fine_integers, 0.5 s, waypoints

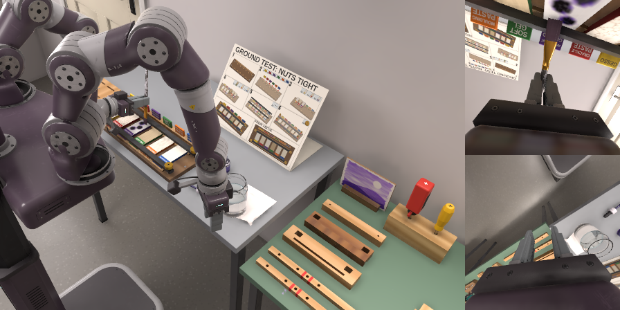R 243 -411 1002, 0 0 -100, 42 91 0, 36. L 476 190 943, 97 -5 -24, 2 99 -11, 11. Base. Camera -209 -896 1828, 54 50 -68, 70 -72 2
24320,-41117,100186,6821,30645,27,3555,47579,19002,94336,-608,18154,-1187,1065,0,0,0

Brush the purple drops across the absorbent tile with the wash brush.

24360,-41064,100207,6821,30648,17,3555,46858,20522,94168,-565,18169,-1130,14,-3,16,2
